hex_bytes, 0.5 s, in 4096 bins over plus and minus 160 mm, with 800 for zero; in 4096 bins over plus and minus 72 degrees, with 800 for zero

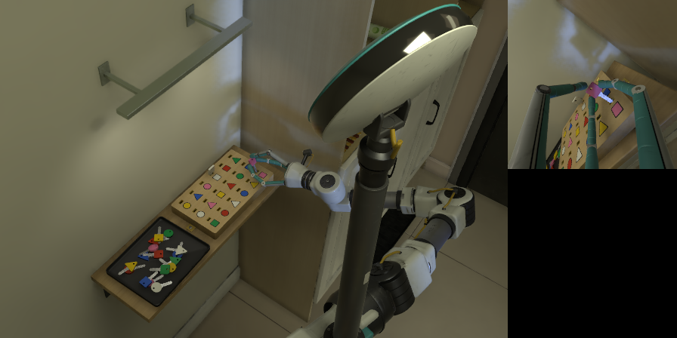R 43 1435 1327, -78 24 57, 21 97 -12, 27, tips 0 -18 199, 18 10 199, -18 9 200. Base. Camera 1514, 2 74 67, 100 -3 0

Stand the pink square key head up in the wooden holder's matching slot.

7FD85C75B86A8047FFEE5800800800800800800800800800800800800
